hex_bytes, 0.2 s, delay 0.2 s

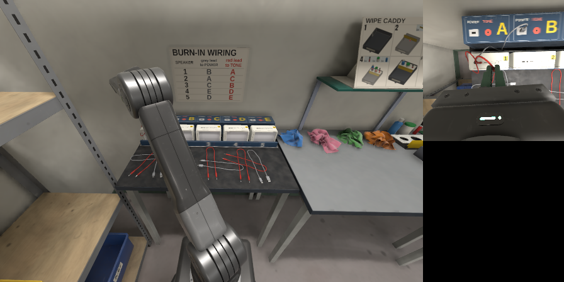R -320 408 766, -1 93 36, 100 0 4, 6. Base. Head 3 38. Camera 623, 0 62 79, 100 0 0

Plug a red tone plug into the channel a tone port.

9387CB9077D59DF823FF5800800800800800
